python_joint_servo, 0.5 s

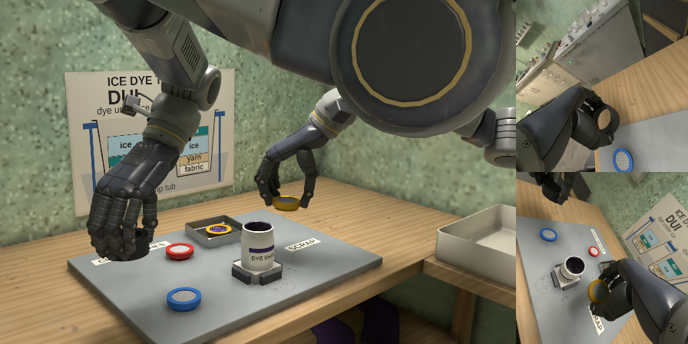R joints 40 60 -77 102 52 -71 16, 501 -71 132, 0 0 -100, 79 62 0, 44, tips 16 17 124, 21 77 125, 4 76 125, -12 70 121, -28 72 109. L joints 20 105 -123 79 97 -96 155, 494 232 132, 0 0 -100, 24 -97 0, 52, tips 14 -14 124, 21 -81 126, 5 -80 125, -12 -74 122, -28 -76 109. Torso joints 617. Base. Camera -96 501 398, 74 -62 -26, -64 -77 2
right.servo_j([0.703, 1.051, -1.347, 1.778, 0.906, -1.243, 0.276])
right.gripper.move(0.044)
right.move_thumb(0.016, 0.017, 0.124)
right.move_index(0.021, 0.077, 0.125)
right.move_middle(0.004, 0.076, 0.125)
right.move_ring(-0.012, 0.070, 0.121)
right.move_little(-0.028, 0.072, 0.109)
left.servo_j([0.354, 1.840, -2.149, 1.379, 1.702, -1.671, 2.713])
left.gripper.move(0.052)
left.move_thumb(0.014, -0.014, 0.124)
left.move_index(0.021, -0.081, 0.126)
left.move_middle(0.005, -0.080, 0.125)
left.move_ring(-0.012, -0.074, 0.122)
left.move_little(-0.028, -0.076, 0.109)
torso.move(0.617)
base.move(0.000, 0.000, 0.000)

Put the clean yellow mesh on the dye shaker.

right.servo_j([0.451, 1.137, -1.295, 1.768, 0.857, -1.334, 0.505])
right.gripper.move(0.030)
right.move_thumb(0.016, 0.030, 0.122)
right.move_index(0.021, 0.069, 0.124)
right.move_middle(0.004, 0.070, 0.124)
right.move_little(-0.028, 0.071, 0.109)
left.servo_j([0.355, 1.843, -2.147, 1.381, 1.704, -1.673, 2.713])
left.gripper.move(0.036)
left.move_thumb(0.015, -0.034, 0.121)
left.move_index(0.020, -0.070, 0.125)
left.move_middle(0.005, -0.073, 0.124)
left.move_little(-0.027, -0.076, 0.109)
torso.move(0.616)
